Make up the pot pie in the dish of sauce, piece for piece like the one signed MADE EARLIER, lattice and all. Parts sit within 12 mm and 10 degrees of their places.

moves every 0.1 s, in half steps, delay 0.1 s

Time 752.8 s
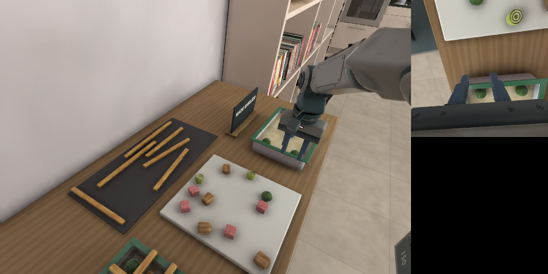C539 R568613370500600500419500558037e565515289

R432512411e494500424
R437514418e496504430
R449522433e495510448
R465528454e493512468
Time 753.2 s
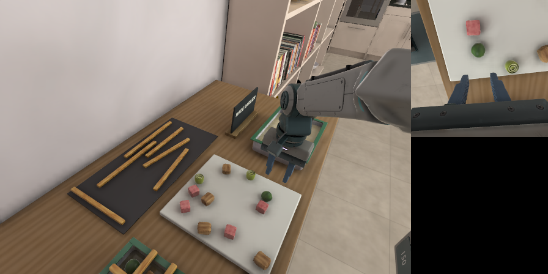C539 R554616352500600500419500558037e564516275

R482520476e493510485
hold
hold
hold
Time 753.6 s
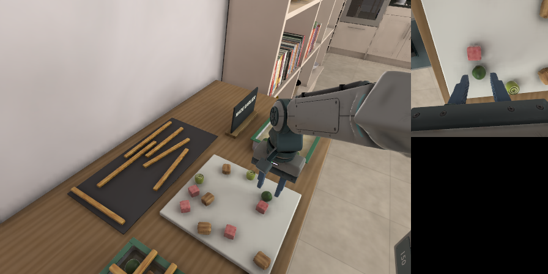C539 R551619348500600500419500558037e563517273

hold
hold
R503518500
R503534500
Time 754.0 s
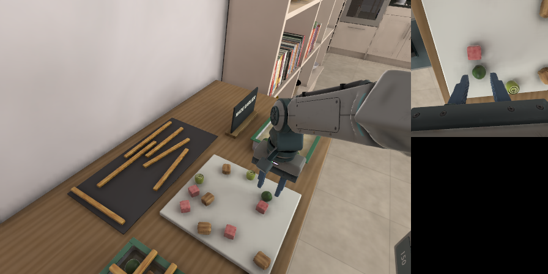C539 R551620348500600500419500558037e563517273

R501536502
R501526502
R500514500
hold
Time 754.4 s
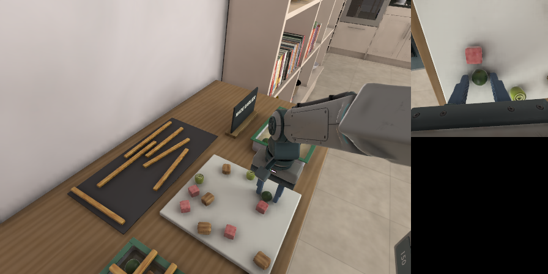C539 R551626348500600500419500558037e561520275

R500500500
R500500500500502500493
R500500500
hold
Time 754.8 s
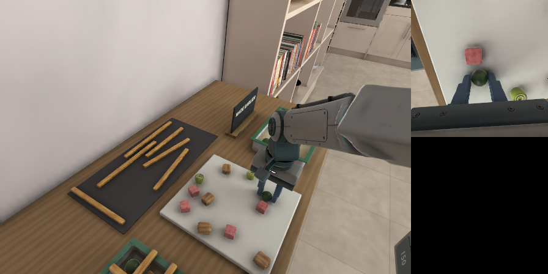C539 R551626348500600500419500559030e560520275

hold
hold
hold
R500500500500500500497
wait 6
R501476502
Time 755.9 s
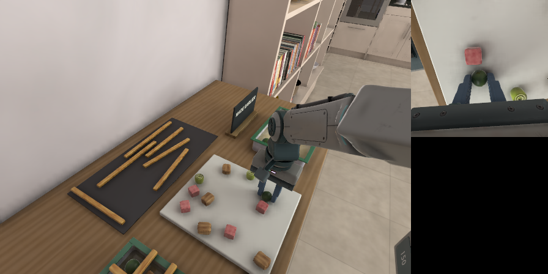C539 R551626348500600500419500559028e560520275

R505454506
R520444525500498500500
R536448550e515480529
R552458571e509488551
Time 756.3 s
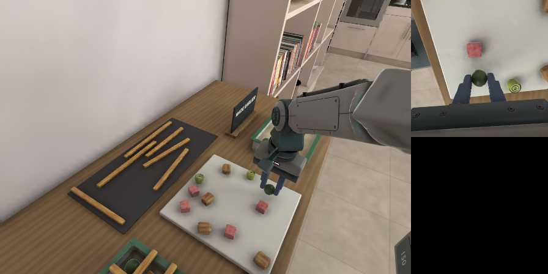C539 R554617351500600500419500558028e564515277

R559470580e507494565
R562476584e508496572
R563478585e509500574
R563478585e509502574
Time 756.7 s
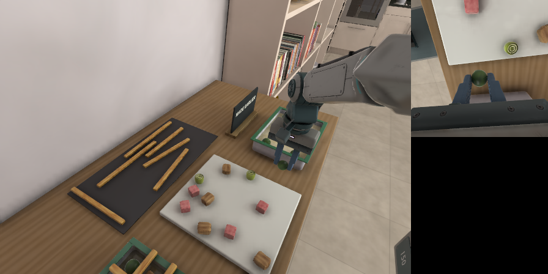C539 R566611368500600500419500558028e566514291

R562478584500500500500e512504574
R561478582e516506573
R562478584e520508575
R562478584e522510574
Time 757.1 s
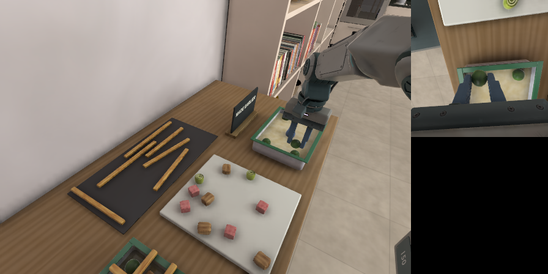C539 R580606386500600500419500558028e570515308

R562478584e523514576
R562484584e527518578
R562490584e531522580
R562504584e531530582
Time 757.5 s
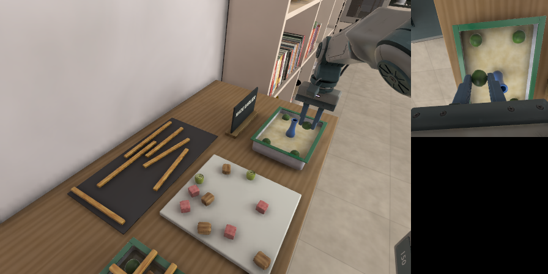C539 R593602404500600500419500558028e575519324

R559520580e531538582
R556536576e531544580
R551546569e532548574
R539548551e525542556
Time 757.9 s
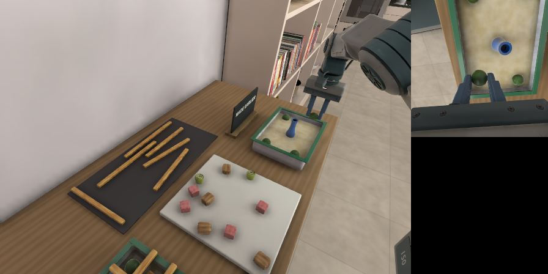C539 R605607421500600499419501558028e582528341

R526544533e516532538
R511526514e507518520
hold
hold
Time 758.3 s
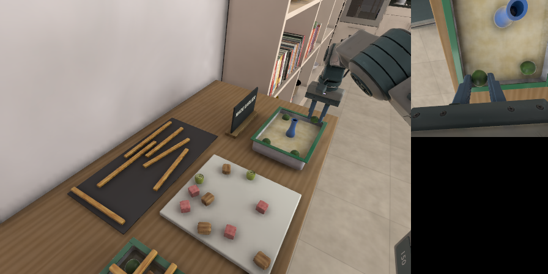C539 R610614427500600500419500558028e585533346

hold
hold
hold
R500518503
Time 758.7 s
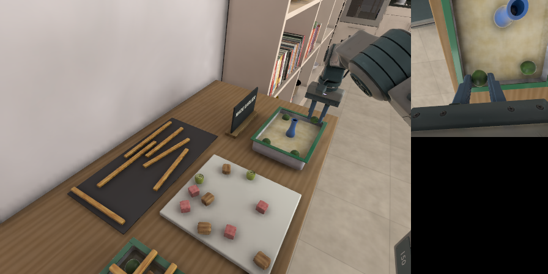C539 R610614427500600500419500558028e584532346

R500536503
R500540503
R500530500
R502518499
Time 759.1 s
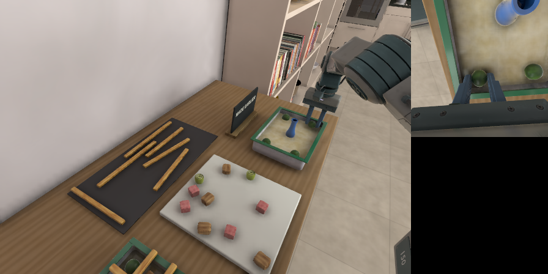C539 R610621427500600500419500558028e584536348

R499508498500500500507
hold
hold
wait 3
R500474500
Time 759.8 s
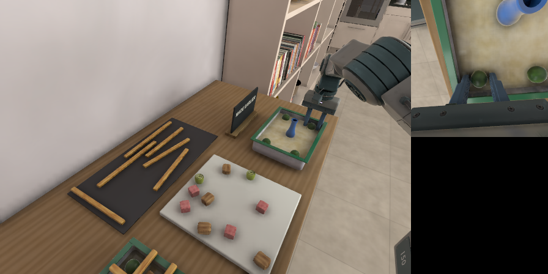C539 R610622427500600500419500558035e584536348

R498446497
R482426483500492500500e494464472
R463424468500484500508e483456455
R439434451500476500500e476450440
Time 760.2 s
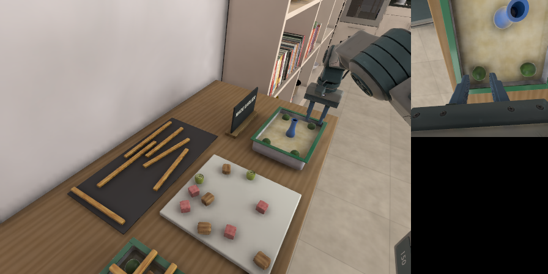C539 R608611425500600500417500555037e583529342

R427448438500472500500e474452430
R419472431500468500500e468460426
R415490429500468500500e470468428
R414502427499466498500e472474431
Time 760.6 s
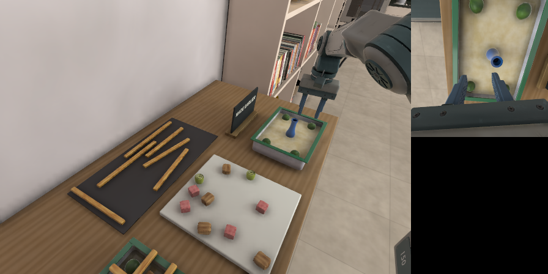C539 R589602410500600501406500534043e576519326

R414508427497466500500e476480433
R414514427498466501500e477482437
R414516427500466500500e480486437
R414516427500468500500e481488439
